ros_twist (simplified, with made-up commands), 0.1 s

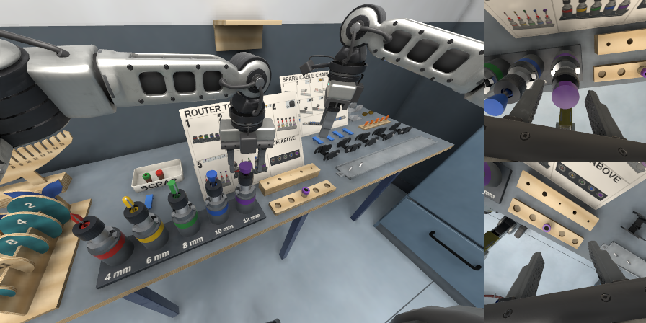R 460 -319 244, 1 0 -100, 82 -57 1, 62. L 412 -89 184, 0 0 -100, -15 -99 0, 58. Base. Camera 122 -18 464, 73 -16 -66, -21 -98 0

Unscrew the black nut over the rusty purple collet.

right_twist: {linear: {x: 0.000, y: 0.000, z: 0.000}, angular: {x: 0.00, y: 0.00, z: 0.00}}
right_gripper: {position: 0.062}
left_twist: {linear: {x: 0.000, y: 0.000, z: 0.000}, angular: {x: 0.00, y: 0.00, z: 0.00}}
left_gripper: {position: 0.018}
cmd_vel: {linear: {x: 0.000, y: 0.000}, angular: {z: 0.00}}
